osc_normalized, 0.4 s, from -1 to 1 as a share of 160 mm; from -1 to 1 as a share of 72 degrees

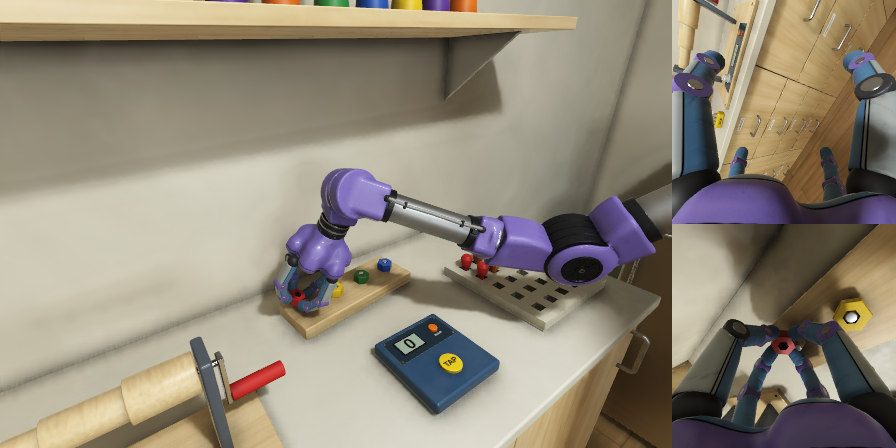R 793 -447 63, 43 -11 -90, -55 76 -35, 27, tips 0 -22 178, 21 0 178, -2 25 178, -26 0 178. L 694 356 39, 34 -78 -52, -94 -26 -22, 195, tips 0 110 179, 110 0 179, 0 -110 179, -110 0 179. Camera 685 167 519, 3 -90 -43, -100 -1 -4

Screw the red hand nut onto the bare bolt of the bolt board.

[0.007, 0.000, 0.144, 0.001, 0.011, 0.013, 0.87, -0.006, -0.001, 0.001, 0.000, 0.000, 0.000, 0.000, 0.000, 0.000, 0.000, 0.000, 0.000, 0.000, 0.000, 0.000, 0.000, 0.000, 0.000, -1.00, 0.000, 0.000, 0.000, 0.000, 0.000, 0.000, 0.000, 0.000, 0.000, 0.000, 0.000, 0.000]
